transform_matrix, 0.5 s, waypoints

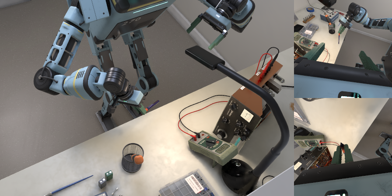R 498 -221 131, 31 44 -84, -79 -37 -49, 11. L 412 86 328, 16 -86 -49, -99 -17 -3, 110. Camera 1102 -701 1259, -46 38 -80, 52 85 10
right matrix: 0.527 -0.790 0.312 0.498 -0.817 -0.371 0.442 -0.221 -0.233 -0.488 -0.841 0.131; gripper: 0.011
left matrix: 0.054 -0.985 0.163 0.412 -0.489 -0.168 -0.856 0.086 0.870 -0.034 -0.491 0.328; gripper: 0.110

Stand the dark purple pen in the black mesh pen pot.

right matrix: 0.767 -0.369 0.525 0.533 -0.591 -0.725 0.354 -0.260 0.250 -0.582 -0.774 0.196; gripper: 0.000
left matrix: 0.054 -0.985 0.163 0.412 -0.490 -0.168 -0.856 0.086 0.870 -0.034 -0.491 0.328
